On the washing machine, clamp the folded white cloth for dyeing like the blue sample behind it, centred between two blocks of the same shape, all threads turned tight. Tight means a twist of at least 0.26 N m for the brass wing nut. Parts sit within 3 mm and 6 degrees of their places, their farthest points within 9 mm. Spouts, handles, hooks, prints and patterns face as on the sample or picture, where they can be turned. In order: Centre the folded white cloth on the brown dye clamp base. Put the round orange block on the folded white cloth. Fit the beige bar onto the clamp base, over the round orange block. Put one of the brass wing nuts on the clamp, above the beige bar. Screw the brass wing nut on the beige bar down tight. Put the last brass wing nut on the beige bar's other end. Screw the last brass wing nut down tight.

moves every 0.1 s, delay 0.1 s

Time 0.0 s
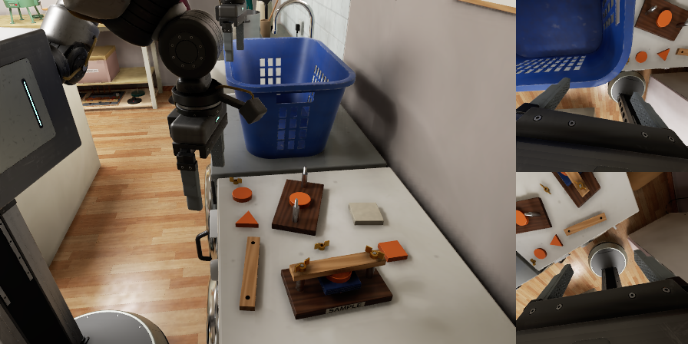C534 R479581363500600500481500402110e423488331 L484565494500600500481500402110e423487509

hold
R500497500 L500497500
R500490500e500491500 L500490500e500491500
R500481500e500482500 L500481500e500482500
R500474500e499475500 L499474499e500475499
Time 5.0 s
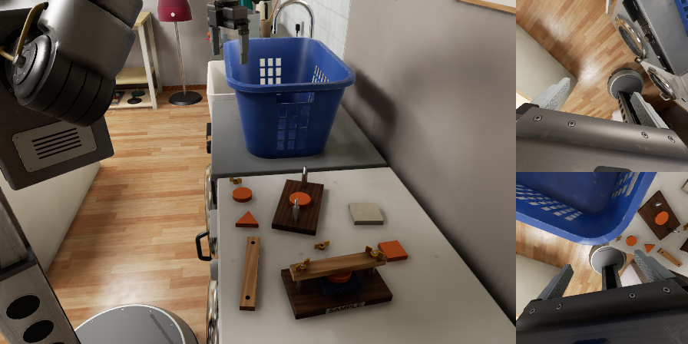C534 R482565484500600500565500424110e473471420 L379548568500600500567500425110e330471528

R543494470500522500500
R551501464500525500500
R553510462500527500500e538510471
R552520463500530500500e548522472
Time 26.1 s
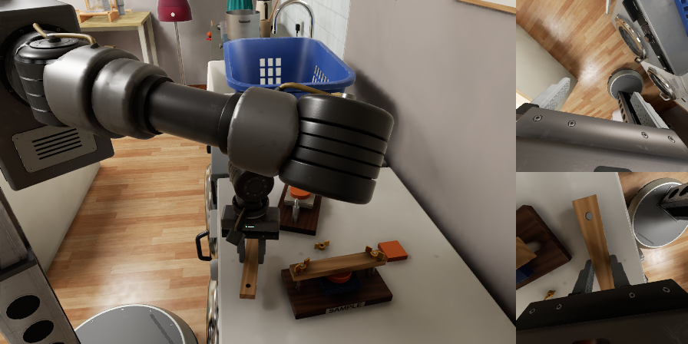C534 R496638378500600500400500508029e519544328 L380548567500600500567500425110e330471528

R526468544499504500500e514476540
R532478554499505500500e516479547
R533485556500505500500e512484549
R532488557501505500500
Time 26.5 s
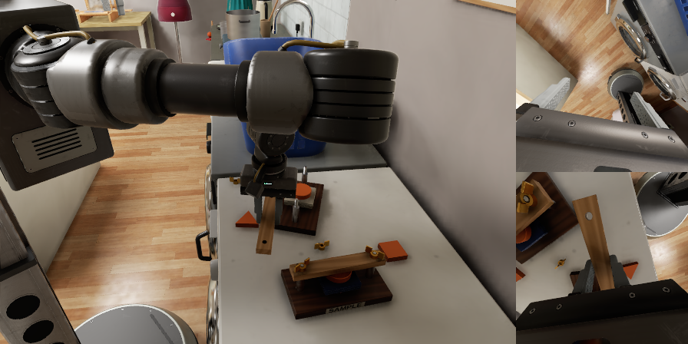C534 R508626398499600499401500514029e525533345 L380548568500600500567500425110e330471528

R532489556501504499500
R531489555500504499500
R530491552500505499500
R526496545500505500500
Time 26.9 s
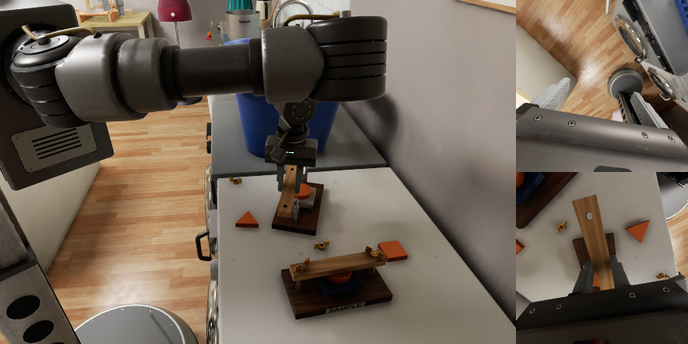C534 R519622417500600499402500520029e527531360 L380548567500600500567500425110e330471528

R521502537501504500500
R514508524501503499500
R508512512501502499500
R503510503
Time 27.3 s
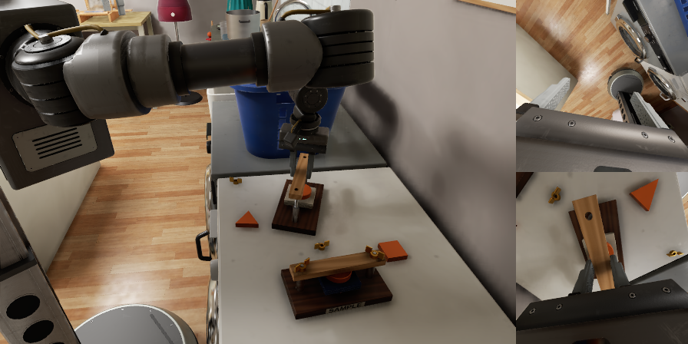C534 R527623430500600500403500525029e527531373 L380549568500600500567500425110e330471528

R501504500500501500500
hold
hold
hold
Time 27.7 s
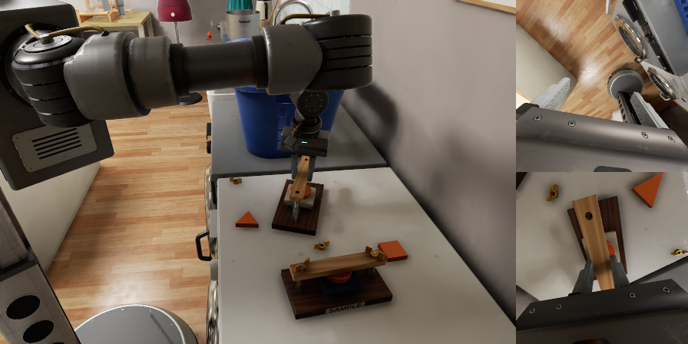C534 R528625430500600500403500526029e527533375 L380548568500600500567500425110e330471528

R499501500
R499503500
R500505500
R500505500
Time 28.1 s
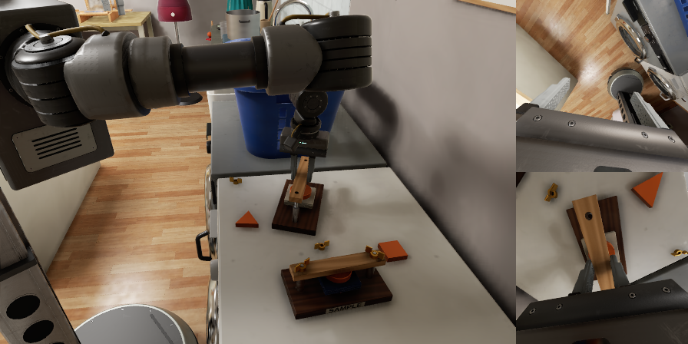C534 R527626431500600500403500526029e528534375 L380548568500600500567500425110e330471528

R500505500
R500505500
R500505500
R499505500
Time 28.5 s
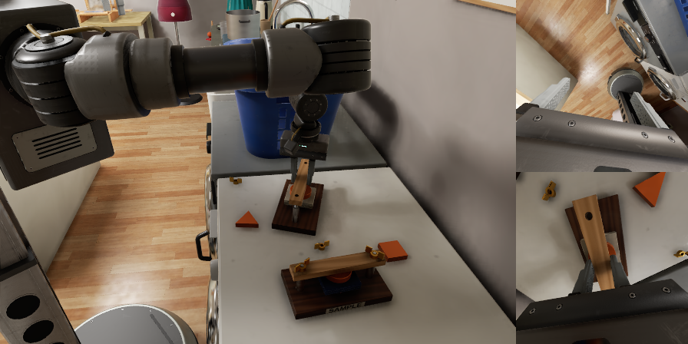C534 R528628431500600500403500526029e528535375 L380548568500600500567500425110e330471528

R499506500
R500506500e500499502
R500505500e500501501
R500504500e500501501
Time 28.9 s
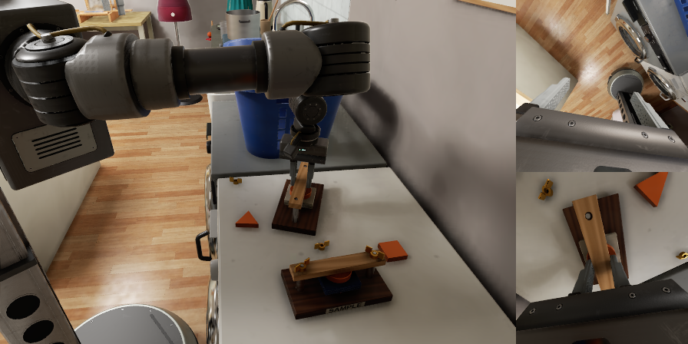C534 R527631431500600500403500526029e528535376 L380548568500600500567500425110e330471528

R500506499
R500505500
R500505500
hold
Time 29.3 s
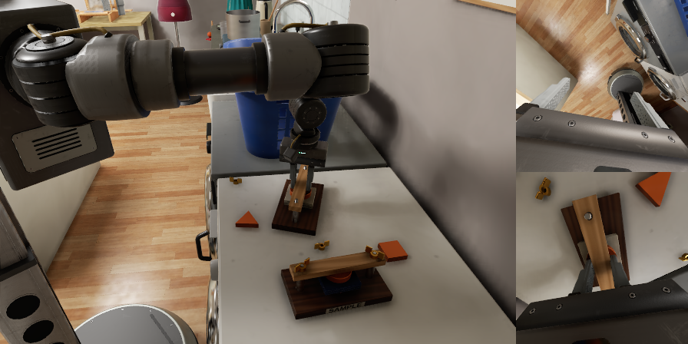C534 R527633431500600500403500526029e528537377 L380548568500600500567500425110e330471528

hold
hold
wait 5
R500500500500500500510
hold
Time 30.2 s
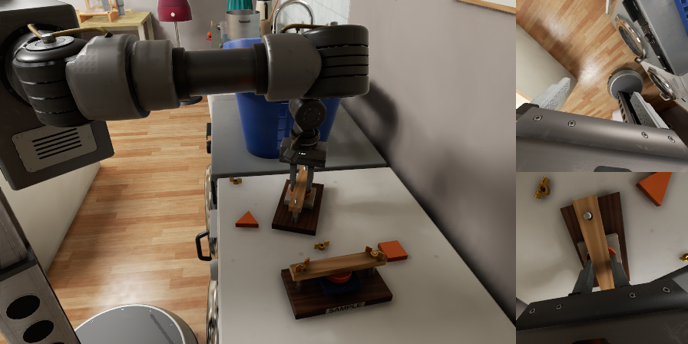C534 R527633431500600500403500526029e528537377 L380548568500600500567500425110e330471528

hold
hold
R500497499
R500488499500499500500
R501478495500497500512
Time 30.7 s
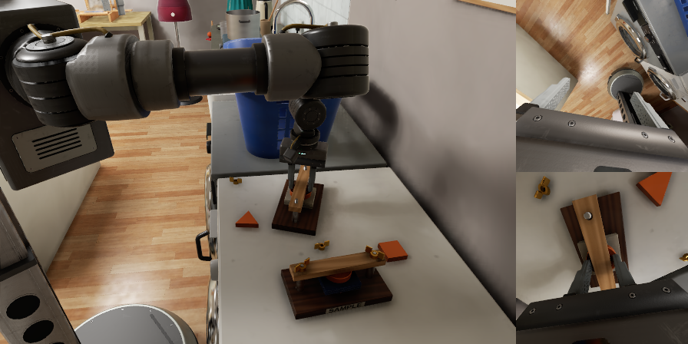C534 R527633431500600500403500526039e528537376 L380548568500600500567500425110e330471528

R505474479500493500500
R509477460500489500500
R514487445500485500500
R516498439500482500500
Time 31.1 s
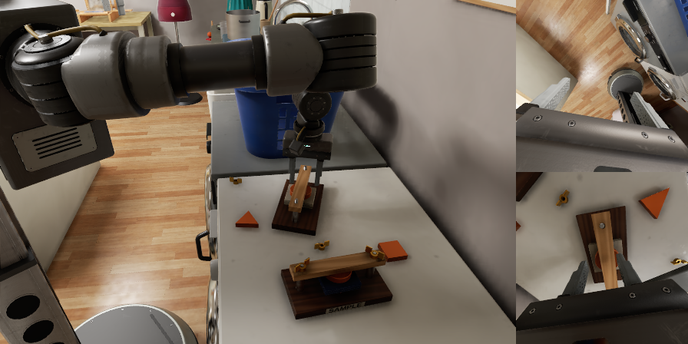C534 R529624423500600500402500517051e528531367 L379549568500600500567500425110e330471528

R515509439500481500500
R513517446500481501500
R509525461500481500500e494509469
R507530475499482500500e497512486
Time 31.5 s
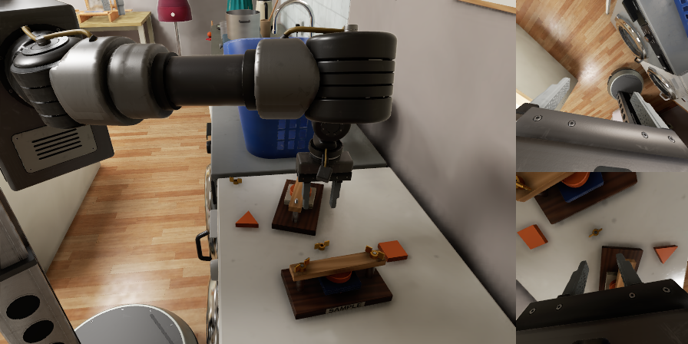C534 R535626400500600500400500493051e525533345 L380548567500600500567500425110e330471528

R503528488499484500500e500512498
R501522495500488500500e501509500
R500510500e500502502
R499505500500498500500e501502500
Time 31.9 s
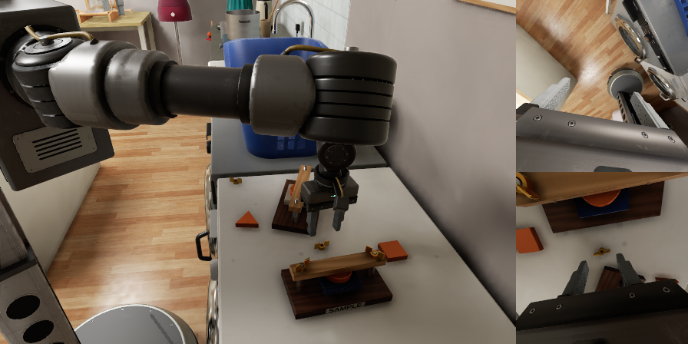C534 R536637393500600500405500470051e525537342 L380548568500600500567500426110e330471528

Re500502502
R500499500
hold
hold
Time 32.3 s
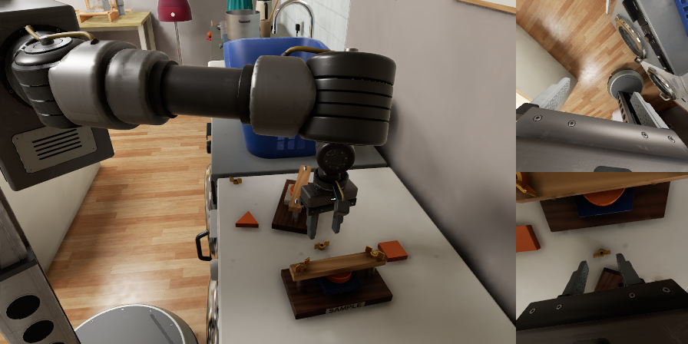C534 R536638393500600500405500469051e525538343 L379548568500600500567500425110e330471528

R500504500500499500500
R500511500
R500518499500498500500
R500522499
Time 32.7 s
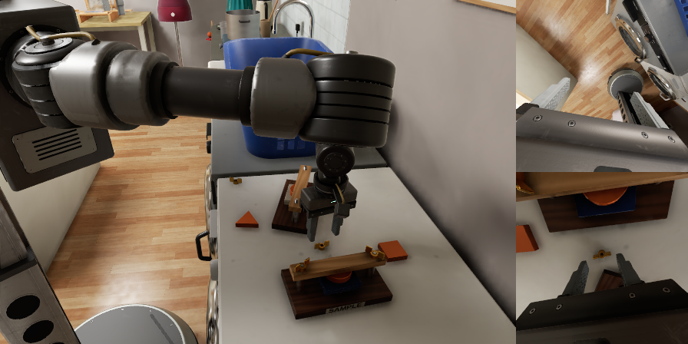C534 R536640393500600500405500468051e525538343 L379548568500600500567500425110e330471527

R500521499
R500516500
R500509500
hold
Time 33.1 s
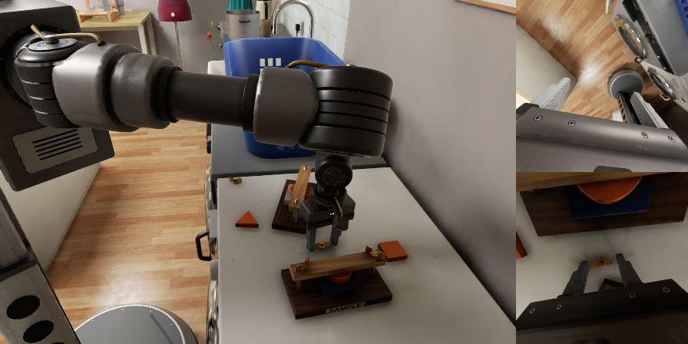C534 R536648393500600500405499467051e525543345 L380548568500600500567500425110e330471527

hold
R500500500500500499481
hold
R500500500
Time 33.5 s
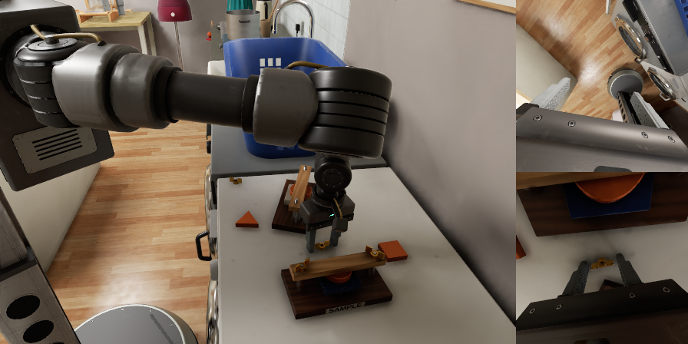C534 R536648393500600500405500467051e525543345 L380548568500600500567500425110e330471527

hold
hold
hold
R500500500500500500493
R500500500500500500504
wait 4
R499489501500499500500
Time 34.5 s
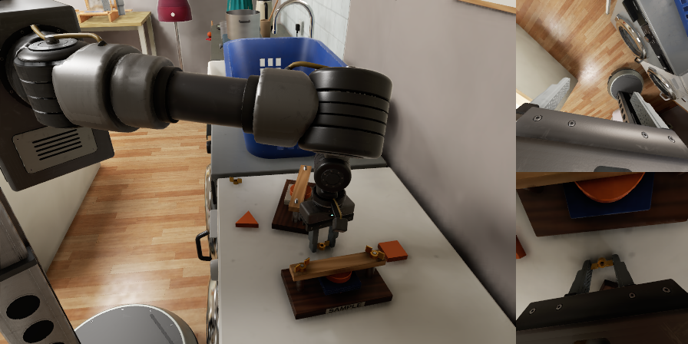C534 R536648393500600500405500467037e525543345 L380548568500600500567500425110e330471527

R497478503500495500500
R491467513500485500500
R483462523500474500500
R478459531500464500500
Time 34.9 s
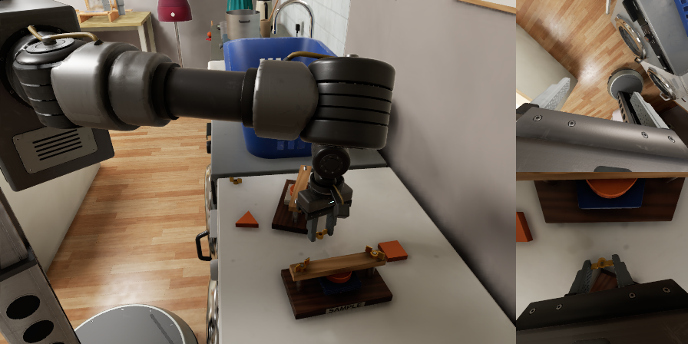C534 R533637398501600500413501451037e525537346 L380548567500600500567500425110e330471527

R476460533499458501500e504473524
R478467530499456501500e503475526
R481477526499458501500e502480525
R486492518500462500500e501492519
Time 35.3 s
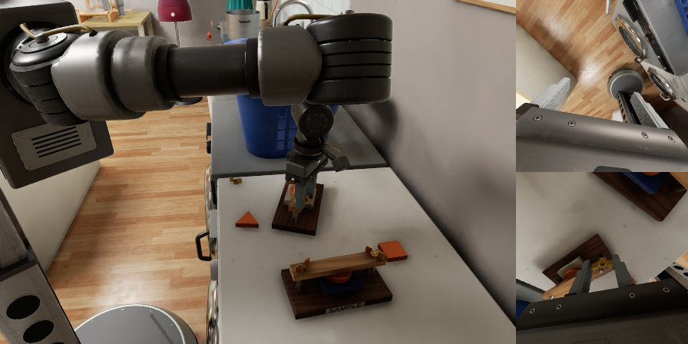C534 R525624410500600500455500411037e527528355 L379549568500600500567500425110e330471528

R492503511500470500500e501498514
R497507504500482500500
hold
hold
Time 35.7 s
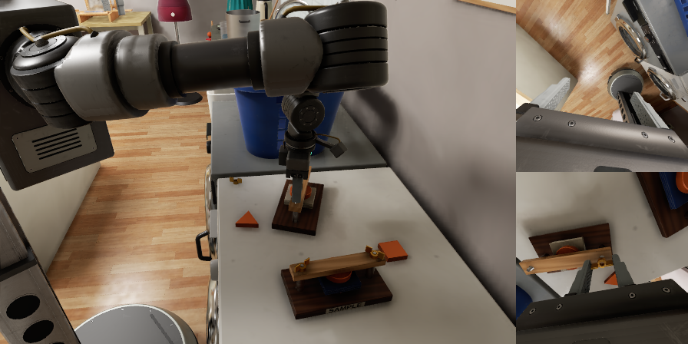C534 R523625413501600500482500402037e527528359 L380548568500600500567500425110e330471528

hold
R499500500
R500502500
R500504500
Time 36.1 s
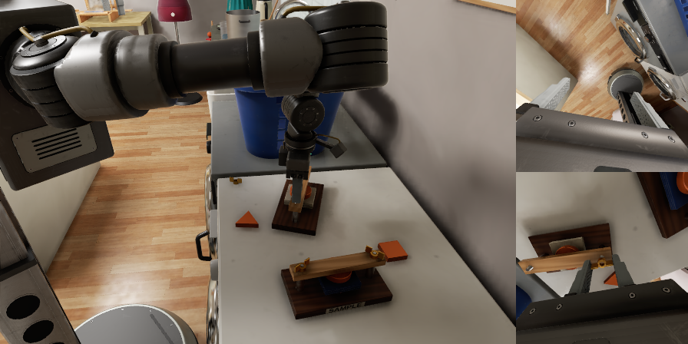C534 R523625413501600500482500402037e527528359 L380548568500600500567500425110e330471528

R500505500
R500506500
R500506500
R500505500
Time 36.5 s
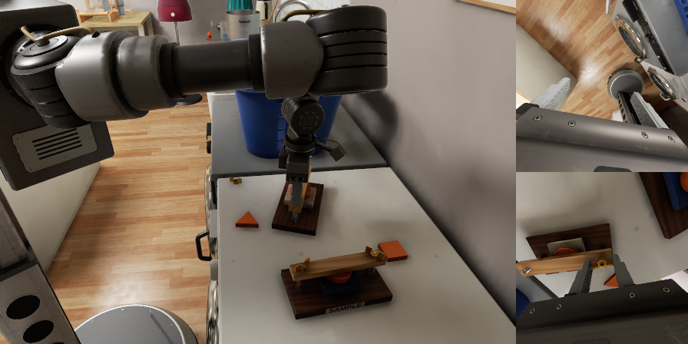C534 R523627413501600500482500402037e527529360 L380548568500600500567500425110e330471528

R500503500
R500501499500500501500
R500500500500500500500
hold
hold
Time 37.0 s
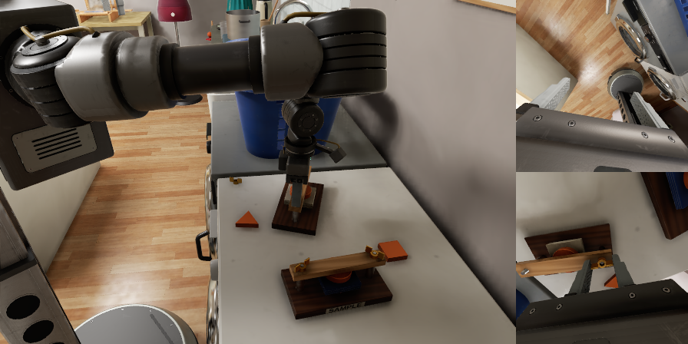C534 R523628413501600500482500402037e527530360 L380548568500600500567500425110e330471528

hold
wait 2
R500500499500524500500
R500500499500548500500
R500500499500562500500
